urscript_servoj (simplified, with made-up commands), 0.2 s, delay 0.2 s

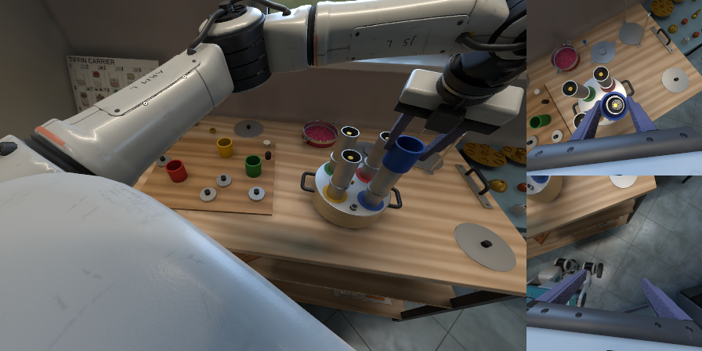R joints 18 108 8 132 -59 98 -138, 269 -349 305, 0 0 -100, 0 -100 0, 128. L joints 99 5 -84 74 -104 93 72, 574 -12 279, 38 3 -93, 8 -100 0, 58. Torso joints 370. Base. Head 36 49. Camera 133 46 557, 53 39 -75, 59 -81 0
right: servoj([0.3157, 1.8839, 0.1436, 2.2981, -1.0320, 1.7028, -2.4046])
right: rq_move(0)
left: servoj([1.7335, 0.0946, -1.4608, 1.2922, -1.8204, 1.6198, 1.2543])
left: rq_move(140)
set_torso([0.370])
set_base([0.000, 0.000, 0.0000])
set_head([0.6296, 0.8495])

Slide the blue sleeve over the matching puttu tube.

right: servoj([0.3072, 1.8875, 0.1483, 2.2951, -1.0313, 1.6991, -2.4069])
left: servoj([1.6610, 0.1096, -1.5084, 1.3311, -1.8716, 1.5587, 1.2902])
left: rq_move(159)
set_base([0.000, 0.000, -0.0003])
set_head([0.6286, 0.8493])
